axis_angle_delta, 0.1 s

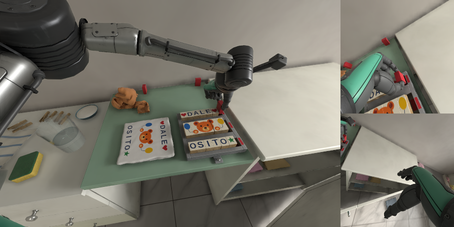R 353 -408 312, 0 0 -100, 100 0 0, 96, tips 15 -12 123, 21 106 124, 4 106 125, -13 107 122, -28 104 102. L 600 -53 64, 6 -17 -98, -93 -36 1, 13, tips 15 -27 124, 15 -66 125, 7 -45 63, -10 -42 56, -22 -41 51. Base. Head 15 28. Camera 213 23 375, 68 22 -70, 24 -97 -7

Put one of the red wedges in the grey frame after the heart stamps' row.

right position: 0.0 0.0 0.0
left position: 0.0 0.0 -1.0; rotation: -0.08 -0.78 0.62 0.1; gripper: 0.0; thumb: 0.1 -1.0 -0.3; index: 0.2 1.1 -0.3; middle: 0.0 0.0 0.0; ring: 0.0 0.0 0.0; little: 0.0 0.0 0.0
base: 0.0 0.0 0.0
